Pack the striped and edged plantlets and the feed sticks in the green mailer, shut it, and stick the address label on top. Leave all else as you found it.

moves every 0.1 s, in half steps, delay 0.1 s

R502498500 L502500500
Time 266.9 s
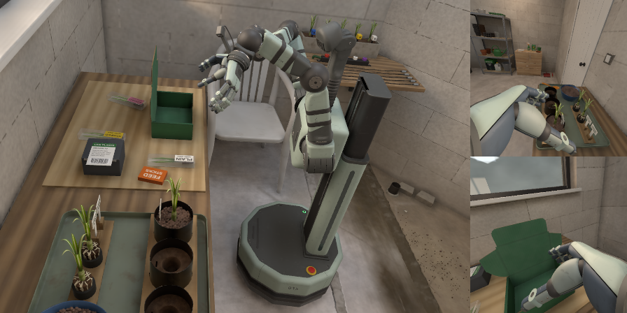C538 R497664584443553438426498567081t513490603i518589604m503590605r489590602e577638651 L496623472424559473463494593081t513510603i518411604m503411605r489410602e578624516

R500494502502498500500t500503501i500497501m500496500r500496500
R497488508504492499500t500505501i500495501m500495500r500495500
R490480517508484499500m500495500r500495500
R484470528512478498500t500505500i500495500m500495500r500495500
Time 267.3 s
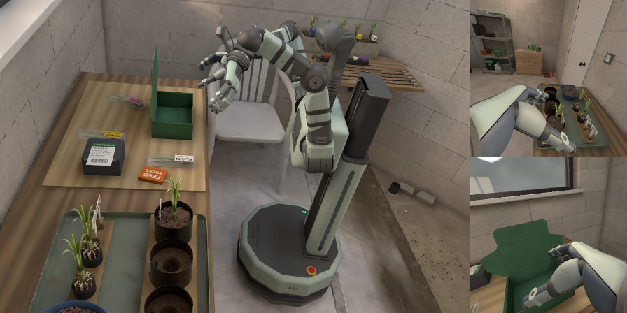C538 R496662586447556436421497562078t513494604i518584605m503585605r490585602e577640655 L496623472424559474463494593081t513510603i518411604m503411605r489410602e577624516

R480462535516472498500t500502500i500499500m500499500r500496500
R479460537518468498500t500511501i500495501m500497500
R480460533516470498500t500502500i500499500 L504498497
R482464529514472498500t500506501i500497500
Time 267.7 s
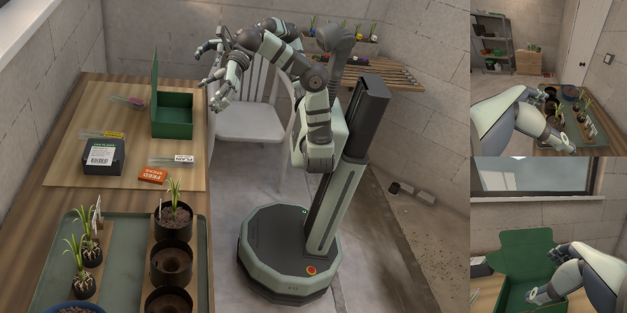C538 R491653594463564433410492542067t513501605i518580606m503582605r490581602e578644660 L496623472424559473463494593081t513510603i518411604m503411605r489410602e577624516

R487472522512480498500t500497499i500501499
R494482513508488499500
R499490504504494499500i500501500
Rt500498500
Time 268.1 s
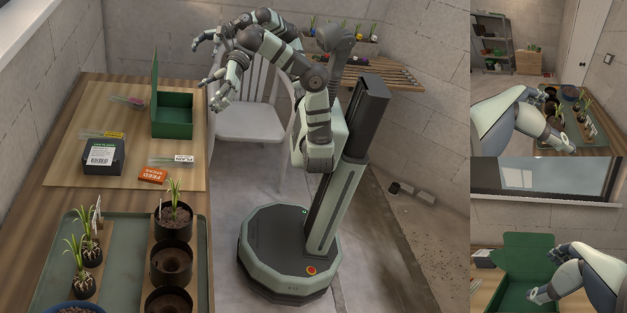C538 R489649598471569433405491531069t513499604i518581605m503581605r490581602e578644660 L496623472424559473463494593081t513510603i518411604m503411605r489410602e578624516

R502498500
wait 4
R504498497
hold
R504498497
hold
hold
R502496498
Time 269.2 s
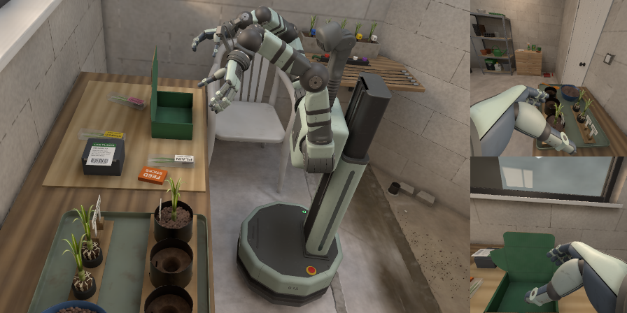C538 R489649598471569433405491531070t513498604i518581605m503581605r490581602e578644659 L496623472424559473463494593081t513510603i518411604m503411605r489410602e577624516

R502488498e496490501 L502488500e498490500
R502472498e496474501 L502472500e498472500
R502458500e498462500 L504458497e496462501
R504450499e497456496 L504452497e490462503
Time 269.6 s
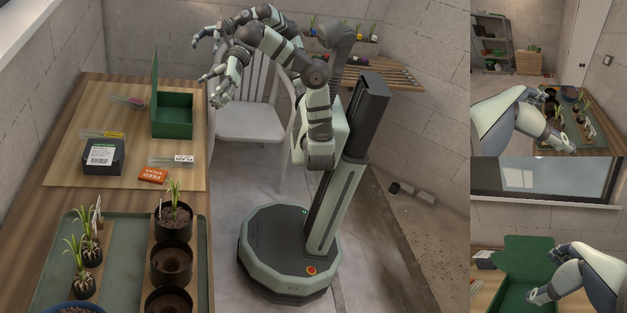C538 R489644598471569433405491531070t513498604i518581605m503581605r490581602e578638659 L496617472424559473463494593081t513510603i518411604m503411605r489410602e577619516

R504450497e497456496 L502452498e491464505
R502458498e498460500 L502460498e496462501
R502474498e497468504 L502474500e505460493
R502490500
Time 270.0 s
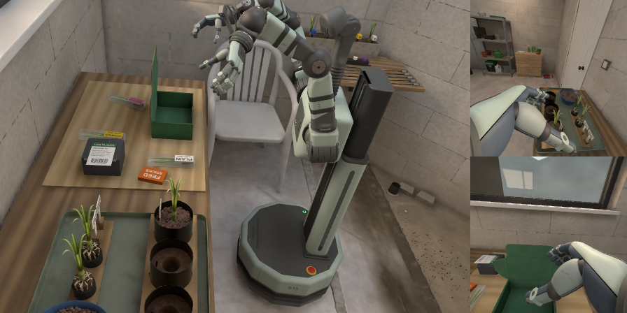C538 R489635597471569433405491531070t513498604i518581605m503581605r490581602e578631659 L496609472424559474463494593081t513510603i518411604m503411605r489410602e577612517

hold
hold
L502498498
hold
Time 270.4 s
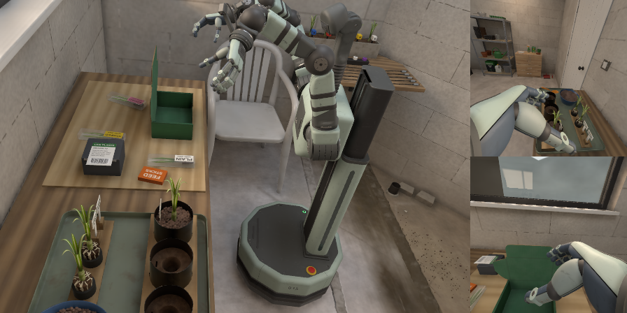C538 R489635598471569433405491531070t513498604i518581605m503581605r490581602e578629660 L496609472424559473463494593081t513510603i518411604m503411605r489410602e578609516

B501499501
B505493508
B513484520
B522474532
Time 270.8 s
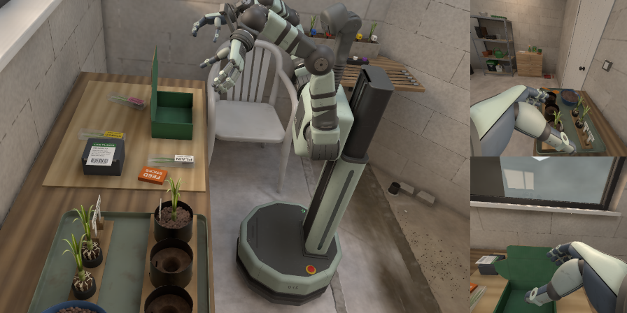C538 R488634596472569433405490529070t513498604i518581605m503581605r490581602e576629660 L497609471424559472462494592081t513510603i518411604m503411605r489410602e577609517

B529465542
B534459549
B538456555
B540455557
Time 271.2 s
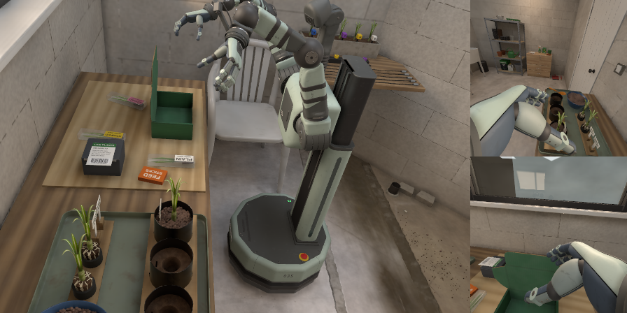C538 R467635595483569429401491514070t513498604i518581605m503581605r490581602e544629671 L496609473430559461448495585081t513510603i518411604m503411605r489410602e568610530

B540455556
B537457553
R504498497 B532462548
B527468540
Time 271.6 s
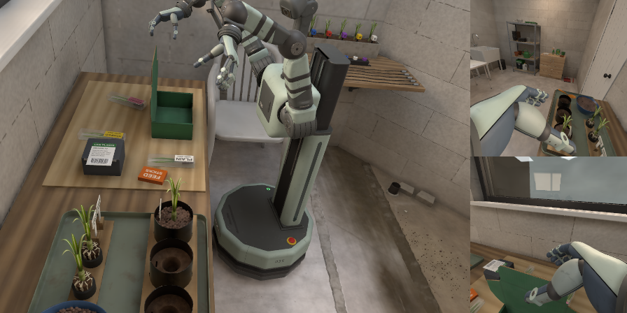C538 R447635589496569427400491498070t513498604i518581605m503581605r490581602e510629677 L496609474438560449434495575081t513510603i518411604m503411605r489410602e558609542

B520476529
B511486517
hold
hold
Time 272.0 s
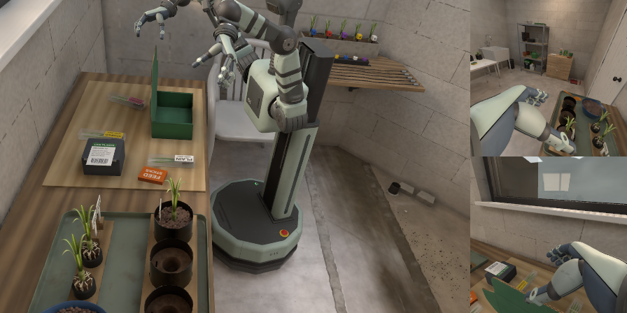C538 R440635586500569427401491492070t513498604i518581605m503581605r490581602e498629678 L496609474441560446430495571081t513510603i518411604m503411605r489410602e555609545

hold
hold
hold
hold
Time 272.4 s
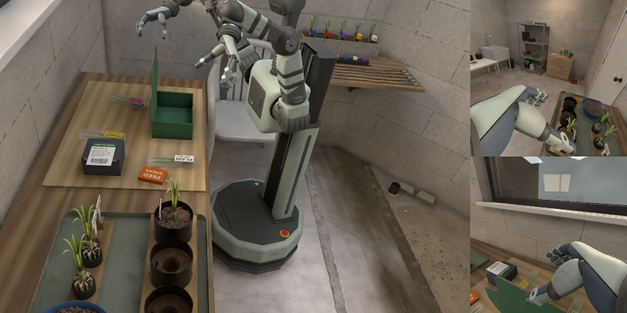C538 R441635586500569427401491492070t513498604i518581605m503581605r490581602e499629678 L497609473440559446430494571081t513510603i518411604m503411605r489410602e554609546

hold
hold
hold
hold
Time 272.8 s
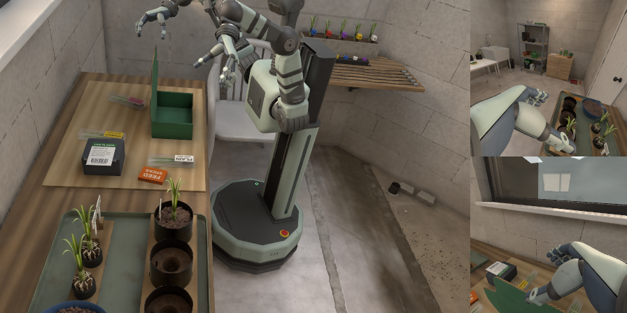C538 R441635586500569427401491492070t513498604i518581605m503581605r490581602e498629678 L497608474440559446430494571081t513510603i518411604m503411605r489410602e554609546

R489502506502494502500
R474508514504488503500
R457516524508482503500
R441526530511474505500
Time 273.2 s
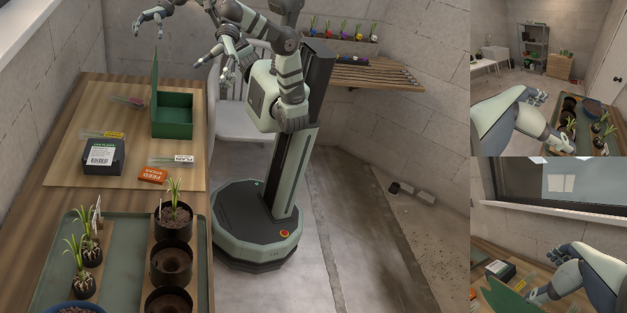C538 R437636588503571429402490485070t513498604i518581605m503581605r490581602e497630678 L497609473440559446430494571081t513510603i518411604m503411605r489410602e554609546

R434538533513470506500
R434554535517470506500
R444568532519470506500
R455578528521470503500
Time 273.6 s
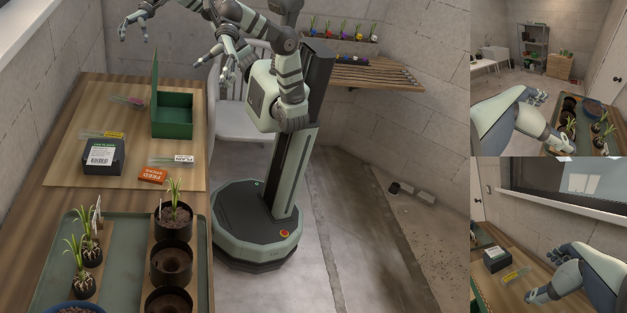C538 R422647596515578440408489462070t513498604i518581605m503581605r490581602e492634675 L496609474440559446430494571081t513510603i518411604m503411605r489410602e554609546

R465586525521470503500
R472592520519472504500
R480596517518472502500
R486596514518470502500
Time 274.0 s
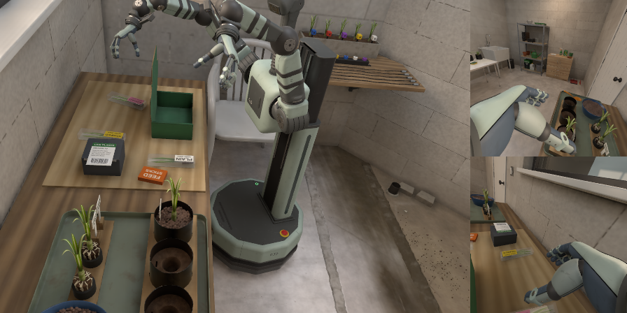C538 R415667602526587457419495441070t513498604i518581605m503581605r490581602e486638670 L497609474440559446430494571081t513510603i518411604m503411605r489410602e554609546

R489592511519468504500
R489590511517468504500
R491584509515470504500
R493578507515470504500
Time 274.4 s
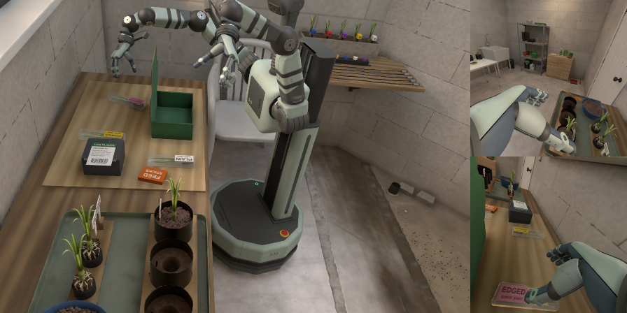C538 R412690606532592478438503421070t513498604i518581605m503581605r490581602e478645662 L497609474440559446430494571081t513510603i518411604m503411605r489410602e555609546

R497562506513474504500
R499544504508482503500
R500522502504492501500
hold
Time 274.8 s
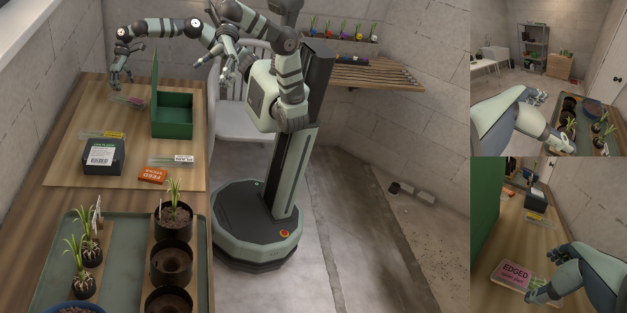C538 R411701607533594489450507414070t513498604i518581605m503581605r490581602e475650657 L496609474440559446430494571081t513510603i518411604m503411605r489410602e555609546

R504498499
hold
R504500499t500502500i500499500m500498500r500498500
R502508500i500498500m500499500r500496500
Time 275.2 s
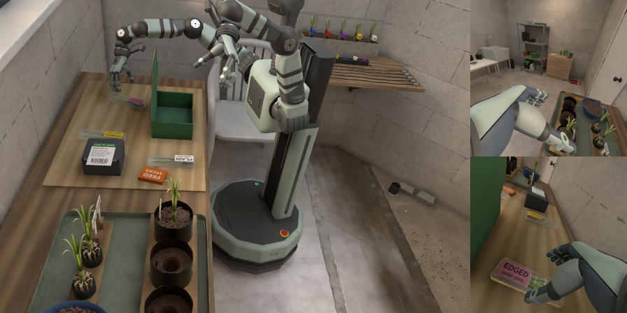C538 R411701607533594489450507414070t513498604i518580605m503581605r490581602e475650657 L497609474440559446430494571081t513510603i518411604m503411605r489410602e555609546

R502518502t500508501i500496501m500498500
R504532501500498500500t500501500i500499500r500499500
R504544501t500501500r500499500
R504546499t500511500i500494500m500496500
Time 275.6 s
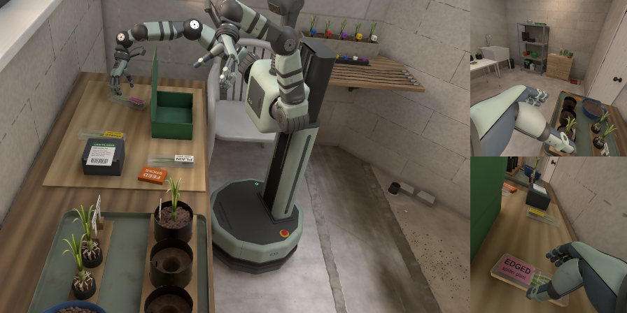C538 R411707608533594489451507413064t513502605i518578606m503579605r490578602e475651658 L497609474440559446430494571081t513510603i518411604m503411605r489410602e555609546

R502542500t500499500i500501500m500499500
R502536500t500501500i500499500m500499500
R504530499t500495499
R504518499m500499500
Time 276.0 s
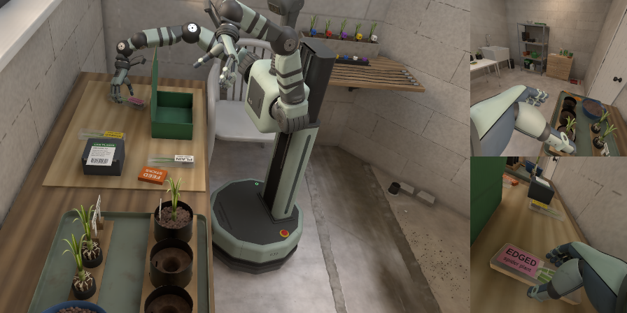C538 R411717608533594489451507413060t513504605i518576606m503577605r490577602e473656659 L497609474440559446430494571081t513510603i518411604m503411605r489410602e555609546

hold
Rt500499500
hold
Rt500503500m500498500r500498500
Rt500506500i500497500m500495500r500495500
Rm500495500
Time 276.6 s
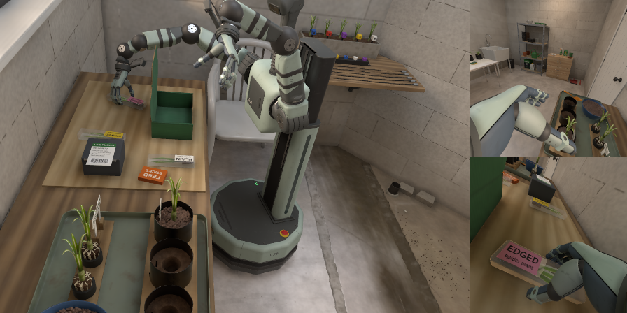C538 R411718608533594489451507413058t513505604i518576606m503575605r490575602e473657659 L497609474440559446430494571081t513510603i518411604m503411605r489410602e555609546

Rt500505500i500497500m500495500r500495500
Rt500505500i500497500m500495500r500495500
Rt500505500i500497500m500495500r500495500
Rt500500501i500497500m500495500r499500500
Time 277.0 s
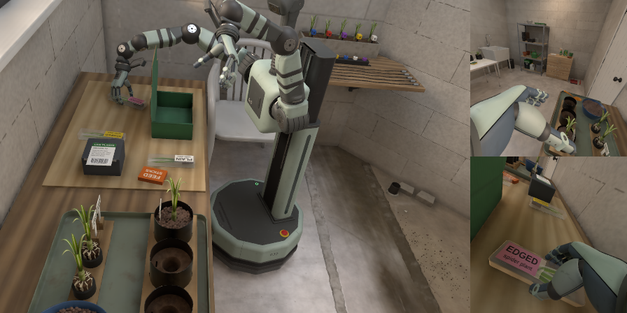C538 R411718608533594489451507413048t513509604i518572606m504569605r490570602e473657659 L497609474440559446430494571081t513510603i518411604m503411605r489410602e555609546

Rt500499500i500496500m500498500r500501500
Rm500501500
Rt500499500i500496500m500501500
Ri500495500
Ri500495500
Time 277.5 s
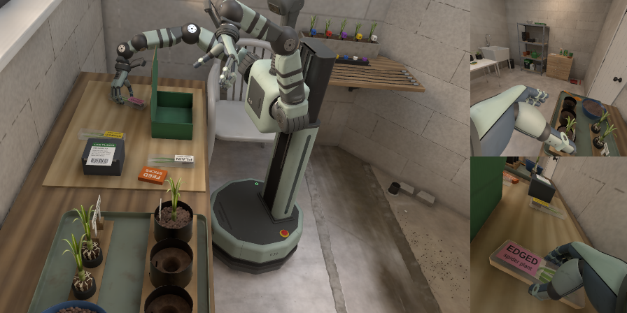C538 R411718608533594489451507413047t513508605i517567606m503568605r490571602e473657659 L497609474440559446430494571081t513510603i518411604m503411605r489410602e555609546

Ri500494500
Rt500499500i500493500
Rt500504500i500497500m500499500
Rt500510500i500497499m500497500r500499500
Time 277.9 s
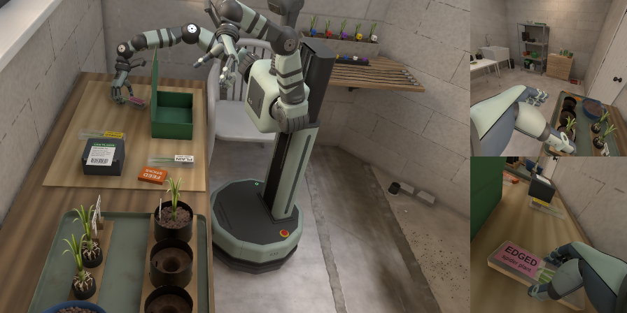C538 R411718608533594489451507413047t513505605i518561606m503568605r490571602e473657659 L497609474440559446430494571081t513510603i518411604m503411605r489410602e555609546

Rt501515499i500496498m500496499r500498500
Rt501513499i500494498
R502496500i500491498m500496499
R502490500t501511499i500490499r500498500
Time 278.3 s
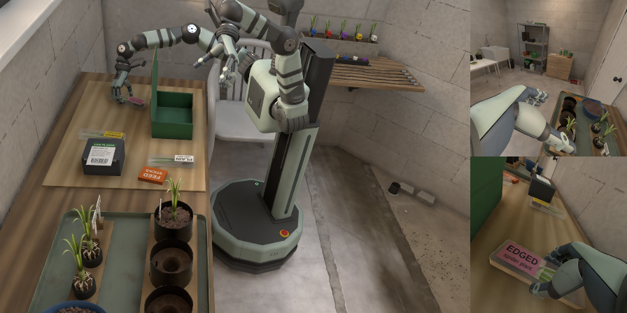C538 R411718608533594489451507413042t513510605i518563605m504566605r490570602e473657659 L497609474440559446430494571081t513510603i518411604m503411605r489410602e555609546

R504480501
R512470515500502500500
R518464532502504498500
R531466554503506496500
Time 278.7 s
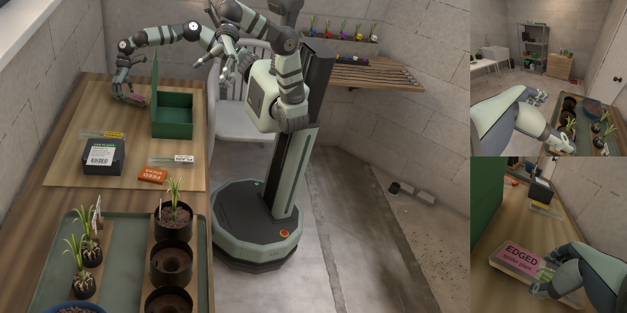C538 R413712611533594489450508414042t513509605i518562606m504565605r490568602e475653663 L496609473440559446430494571081t513510603i518411604m503411605r489410602e555609546

R544470571505508493500e528476557
R551470580503512494500e537478570
R557466579503514496500
R564460574504518497500
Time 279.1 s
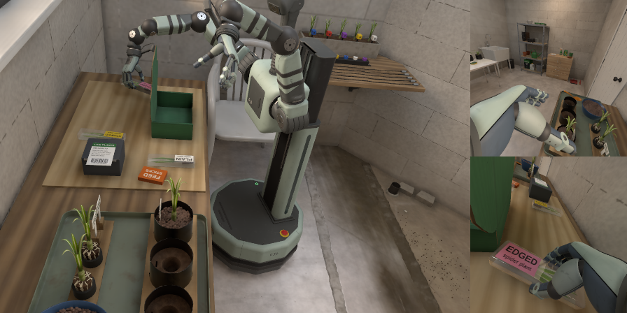C538 R423706628536593489443513419042t513509605i518562606m504565605r490568602e485647679 L496609474440559446430494571081t513510603i518411604m503411605r489410602e555609546

R571454563502522500500
R577448546501524504500
R579442530499526508500
R576440510497530510500e560538571
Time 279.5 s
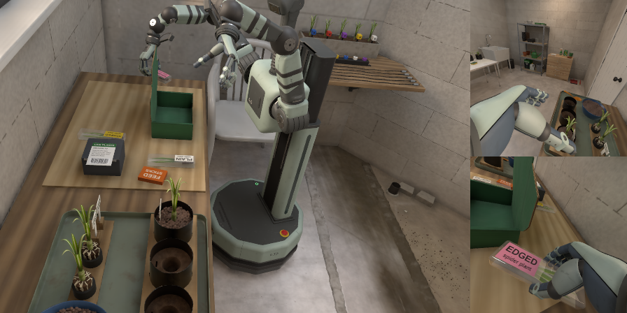C538 R439694639530594482428510432042t513509605i518562606m504565605r490568602e502646698 L497608474440559446430494571081t513510603i518411604m503411605r489410602e554609546

R571440491495532511500e538556556
R565444475494532513500e521548536
R561450460494532513500e511530519
R557458444493532511500e500504502
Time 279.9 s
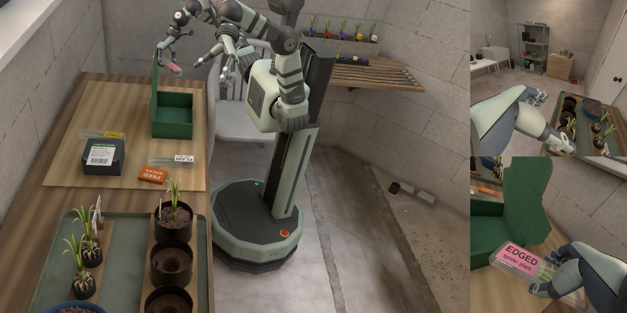C538 R451684636517595473414501449042t513509605i518562606m504565605r490568602e508655707 L496608474441559446430494571081t513510603i518411604m503411605r489410602e554609545

R552466433491532509500e496478488
R544474420491532509500
R537486410491534505500
R530500405492534501500
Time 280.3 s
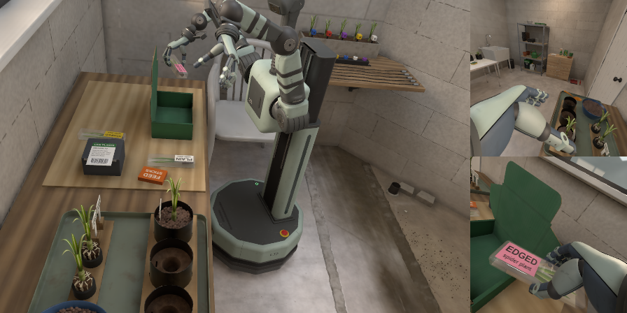C538 R461677620502594465404492472042t513509605i518562606m504565605r490568602e508651705 L497608474440559446430494571081t513510603i518411604m503411605r489410602e554609545

R521512400494532499500
R511526402495528495500
R504538405496526488500
R495550412500524486500
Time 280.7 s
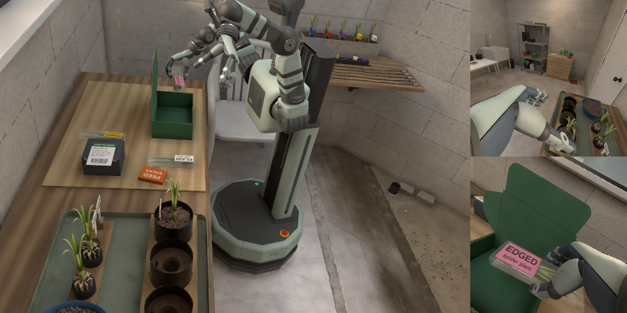C538 R464682598496593463400494495042t513509605i518562606m504565605r490568602e503630684 L497609473440559446430494571081t513510603i518411604m503411605r489410602e554609546

R490558421504522483500
R489554435504518483500
R490544453502512488500
R495524476501506494500
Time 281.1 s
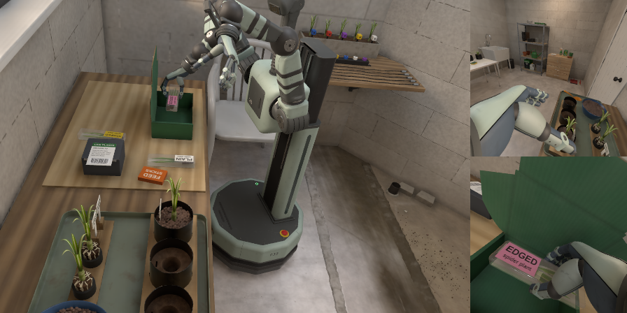C538 R462695581503594466401507511042t513509605i518562606m504565605r490568602e495624654 L496609473440560446430494571081t513510603i518411604m503411605r489410602e554609546

hold
hold
hold
hold
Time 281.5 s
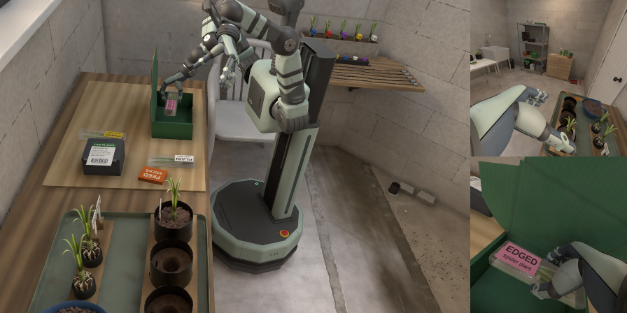C538 R462696580503594466401507512042t513509605i518562606m504565605r490568602e494624653 L497608474440559446430494571081t513510603i518411604m503411605r489410602e554609546

hold
R500498500
R500498502
hold
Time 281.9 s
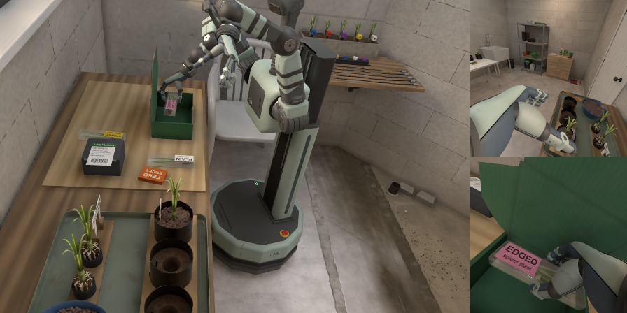C538 R462696580503594466401507512042t513509605i518562606m504565605r490568602e494624653 L497609473440559446430494571081t513510603i518411604m503411605r489410602e554609546

hold
hold
R500508500
R498520500
R496536501
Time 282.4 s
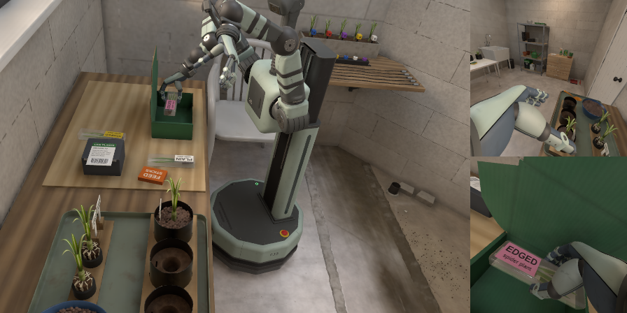C538 R461698580503594466401507512042t513509605i518562606m504565605r490568602e493625653 L497609473440559446430494571081t513510603i518411604m503411605r489410602e554609546

R494548501
R496554501
R498556500
R500548500
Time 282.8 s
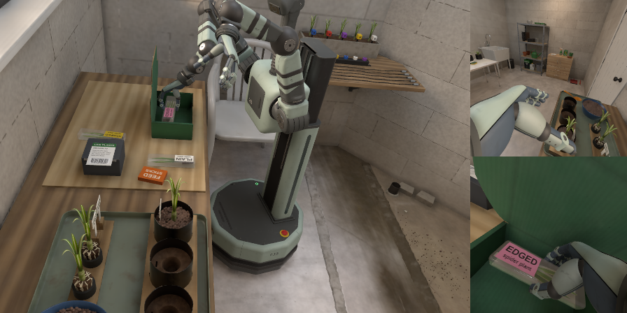C538 R460709580503594466401508512042t513509605i518562606m504565605r490568602e488629649 L497609473440559446430494571081t513510603i518411604m503411605r489410602e554609546

R502538500
R502524500
R502514502
R502506502
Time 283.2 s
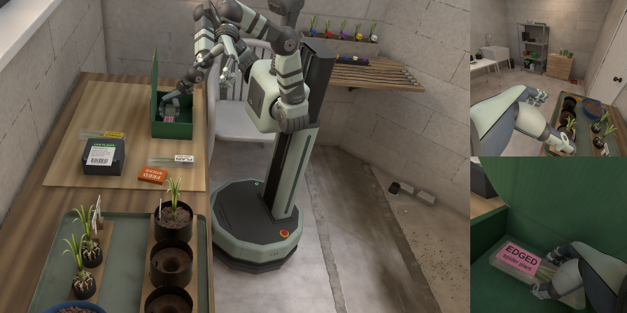C538 R460716580503594466401508512042t513509605i518562606m504565605r490568602e486632647 L497609473440559446430494571081t513510603i518411604m503411605r489410602e554609546

hold
hold
Rt501509499i499493499m500498500r500499500
Rt500503500i500498500m500499500
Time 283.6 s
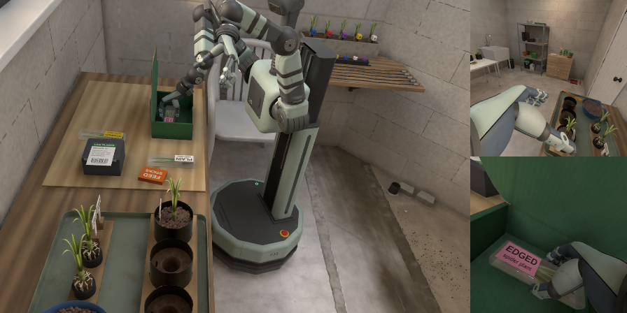C538 R460717580503594466401507512042t513509605i518562606m504565605r490568602e486632647 L497609473440559446430494571081t513510603i518411604m503411605r489410602e554609546

Rt500499500i500501500m500501500r500501500
hold
Ri500501500m500501500r500502500
Rt500499500i500501500m500501500r500502500
Rt500497500i500503500m500503500r500504500
